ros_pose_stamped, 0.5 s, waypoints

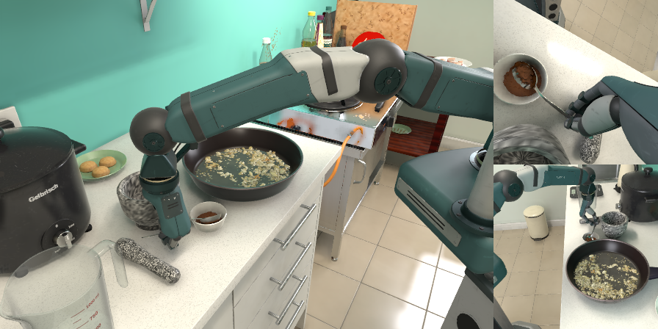R 148 683 42, 55 29 -78, -72 -30 -62, 0, tips 16 42 124, 24 54 125, 7 54 125. Camera -420 647 530, 83 -19 -53, -23 -97 0
pose: {position: {x: 0.1481, y: 0.6826, z: 0.0422}, orientation: {x: -0.791, y: 0.516, z: -0.161, w: 0.286}}
gripper: {position: 0.0000}
thumb: {thumb_x: 0.0156, thumb_y: 0.0421, thumb_z: 0.1242}
index: {index_x: 0.0237, index_y: 0.0544, index_z: 0.1252}
middle: {middle_x: 0.0070, middle_y: 0.0543, middle_z: 0.1250}

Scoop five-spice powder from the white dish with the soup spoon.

thumb: {thumb_x: 0.0193, thumb_y: 0.0642, thumb_z: 0.1149}
index: {index_x: 0.0209, index_y: 0.0425, index_z: 0.1202}
middle: {middle_x: 0.0055, middle_y: 0.0434, middle_z: 0.1193}
